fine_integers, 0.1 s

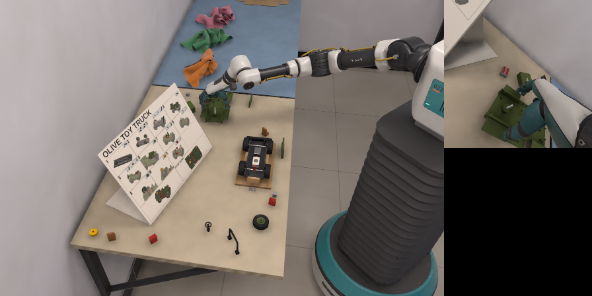R 430 -708 834, 0 0 -100, 73 -69 0, 88, tips 15 -5 124, 24 98 126, 7 98 125, -10 41 65, -21 39 60. Base. Camera 1165 391 1877, -41 -59 -70, -82 58 -1
43049,-70812,83418,-28804,-12436,-14,8805,1468,-500,12435,2390,9773,12582,663,9837,12508,-988,4074,6550,-2146,3920,5967,0,0,0

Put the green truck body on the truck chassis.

43054,-70792,82076,-28853,-12464,-46,8802,1472,-492,12437,2388,9789,12579,660,9826,12541,-994,4082,6476,-2081,3911,5880,-4,1,-5
